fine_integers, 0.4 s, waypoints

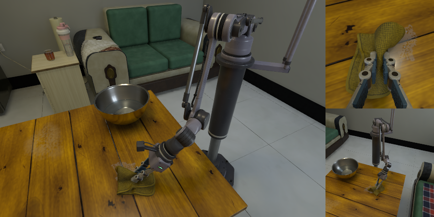R 560 -258 649, 29 -62 -73, -90 -43 0, 9. Camera 888 -43 1227, -76 -27 -60, -33 94 -1
56016,-25847,64871,21999,-13890,8696,888

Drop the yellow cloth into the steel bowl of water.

55801,-31040,64354,21449,-14711,8473,510
